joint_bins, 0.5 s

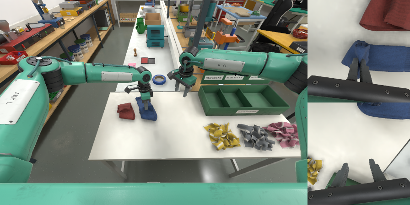R joints 96 34 -101 95 -86 81 -70, 619 -155 175, 0 0 -100, 77 64 0, 50. L joints 91 19 -109 84 104 -74 -17, 586 46 80, -20 -4 -98, 96 19 -20, 6. Torso joints 700. Base. Head 0 49. Camera 135 -1 638, 66 0 -75, 0 -100 0

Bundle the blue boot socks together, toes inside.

128 128 128 128 128 128 128 117 116 121 129 94 145 127 123 15 128 128 128 128 128 128
